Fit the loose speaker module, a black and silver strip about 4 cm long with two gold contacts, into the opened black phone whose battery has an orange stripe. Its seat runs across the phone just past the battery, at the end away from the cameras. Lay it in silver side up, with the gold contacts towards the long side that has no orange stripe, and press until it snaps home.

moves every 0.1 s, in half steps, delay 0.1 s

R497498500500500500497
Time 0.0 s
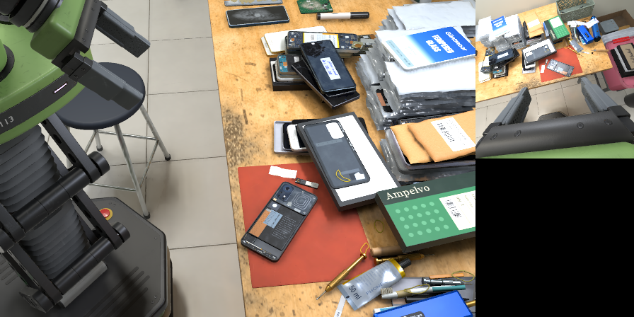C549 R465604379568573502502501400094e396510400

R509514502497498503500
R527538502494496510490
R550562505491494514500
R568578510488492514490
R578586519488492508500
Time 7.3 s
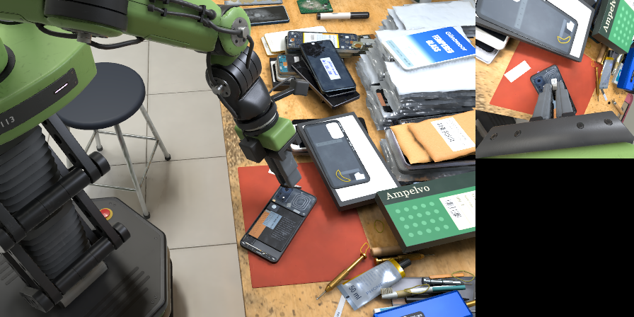C549 R519669384537592486573462443011e455572378

R476496469490428536500
R475496471493428533500
R474496468496426530500
R476498467498424527500
R475500464501422524500
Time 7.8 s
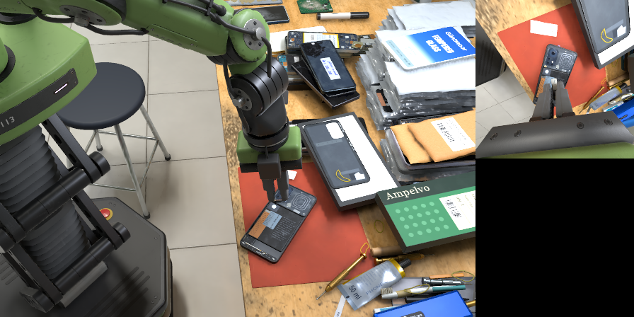C549 R513669376513599495599488507011e457571381

R474502463502422520500
R475502461501422514500
R477506462501422508500
R480510465500428503500
R485516472500448500500
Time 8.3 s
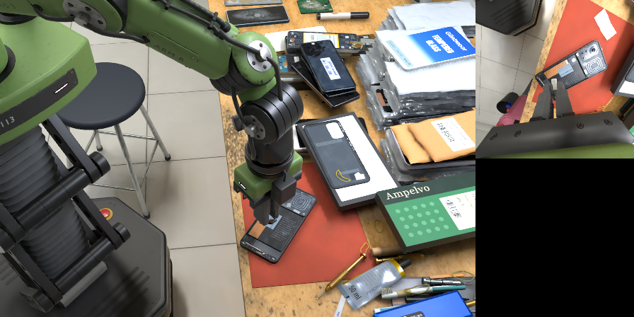C549 R508670367500600500575500567011e457574381

R488518480500468500500
R493512489
R497502497500496500500
hold
R497496500
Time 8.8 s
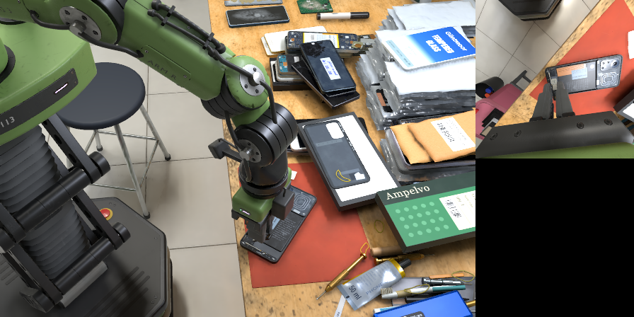C549 R506674362500600500553500585011e457576380

hold
hold
R498502499498502499500
R498508499
R498510499
R498508499
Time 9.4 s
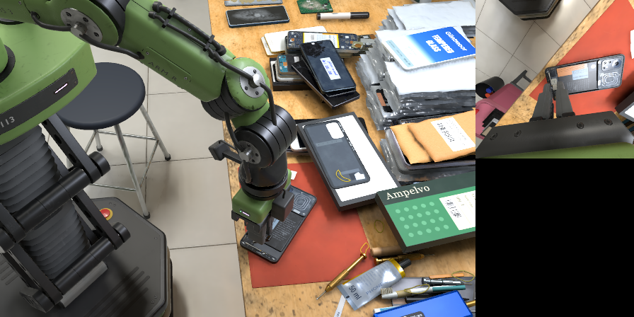C549 R506675362500600500554500584011e457577380

R497506500
R499504502
R500506500
R503508497
R504508495
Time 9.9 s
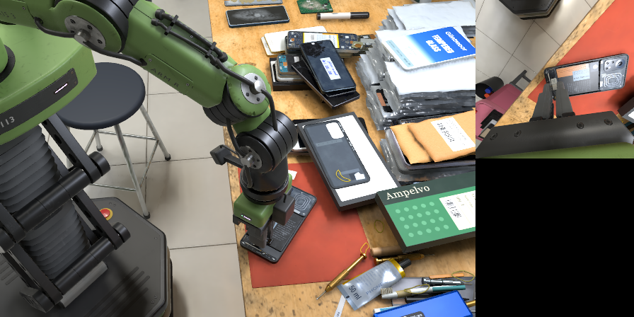C549 R507677362500600500554500584011e458579380

R504508495
R504510495
R503512497
R503510497
R500508497
